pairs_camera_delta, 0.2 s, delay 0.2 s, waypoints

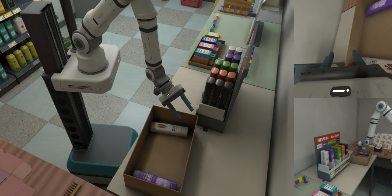R 167 65 988, 58 81 -6, -70 53 48, 60. Base. Camera 937, -1 -71 -71

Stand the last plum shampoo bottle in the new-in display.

position x=-24 y=+38 z=-27 rotation rx=+13.6 ry=+11.7 rz=+4.5 | base forward=+1 left=+0 turn_left=+0.0
